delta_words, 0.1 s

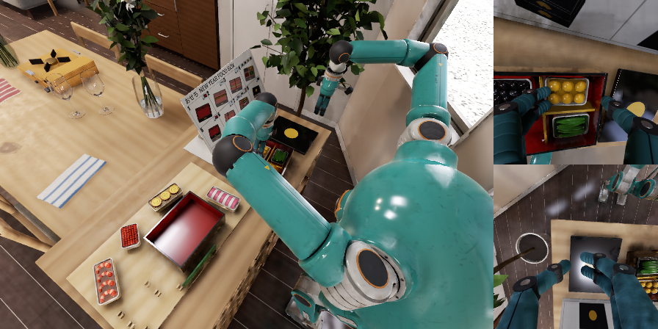R 325 633 773, 1 100 -1, -44 0 -90, 13, tips 0 -16 145, 12 15 147, -12 15 147. L 100 716 646, 8 98 16, 43 -18 89, 74, tips 0 47 146, 12 -45 146, -12 -45 147. Base. Camera 777, 4 79 61, 100 -4 0

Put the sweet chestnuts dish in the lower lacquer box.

R right 0 close 1t500500500i500500500m500500500 L right 4 down 1 away 6 tipaway 0 open 1t500500500i500499500m500500500 B500500500
